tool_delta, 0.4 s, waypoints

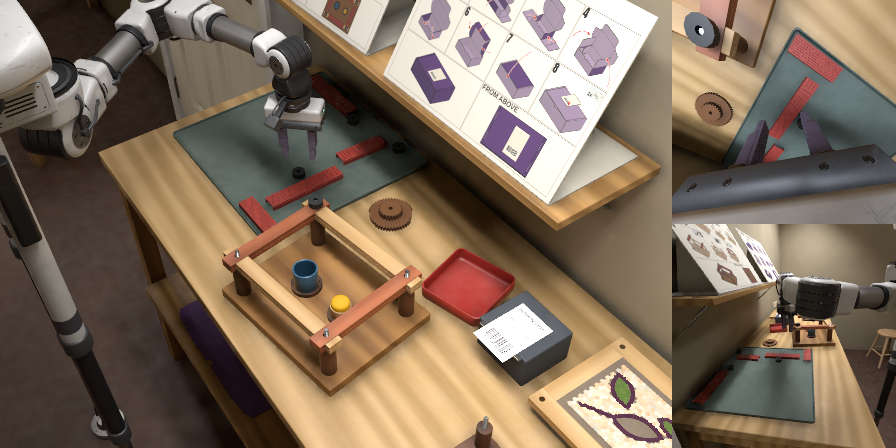R -121 1064 1286, 0 100 0, -98 0 20, 46. Base. Camera 2018, -3 70 71, 100 4 0

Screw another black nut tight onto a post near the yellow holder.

R433527563500499442500 B500500500
